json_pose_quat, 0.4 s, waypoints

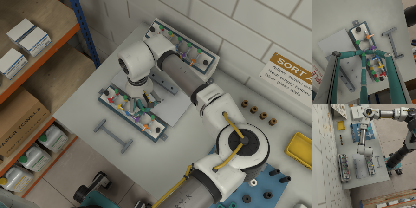R 474 -18 73, -6 -8 -99, -50 87 -4, 8, tips 0 -11 198, 8 5 199, -10 5 199. Base. Camera 191 -249 1006, 32 20 -92, 54 -84 0
{"arm": {"position": [0.474, -0.018, 0.073], "rotation": [0.041, 0.257, -0.965, 0.032], "gripper": 0.008, "thumb": [0.000, -0.011, 0.198], "index": [0.008, 0.005, 0.199], "middle": [-0.010, 0.005, 0.199]}, "base": [0.000, 0.000, 0.000]}

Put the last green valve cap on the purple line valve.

{"arm": {"position": [0.474, -0.019, 0.071], "rotation": [-0.006, 0.258, -0.966, -0.017], "gripper": 0.000, "thumb": [0.000, -0.004, 0.196], "index": [-0.003, -0.002, 0.194], "middle": [0.003, -0.002, 0.194]}}
